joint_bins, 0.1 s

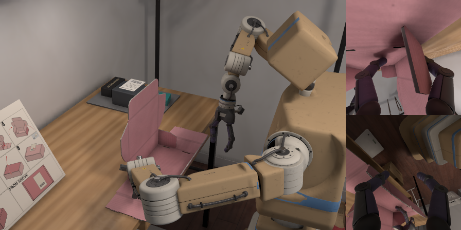R joints 118 26 -107 132 -62 8 52, 294 -137 62, 2 18 -98, -82 57 8, 62, tips 0 -40 146, 0 39 147. L joints 85 41 -103 97 -20 -2 -23, 509 91 24, 39 -69 -60, 92 36 18, 75, tips 0 46 146, 0 -46 145. Torso joints 400. Base. Camera -17 1110 897, 33 -81 -49, -92 -39 3

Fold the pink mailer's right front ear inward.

128 127 127 118 127 130 119 126 128 128 128 128 128 128 128 128 128 128 128 128 128 149 128 128 128 128 128 128 128 128 128 128
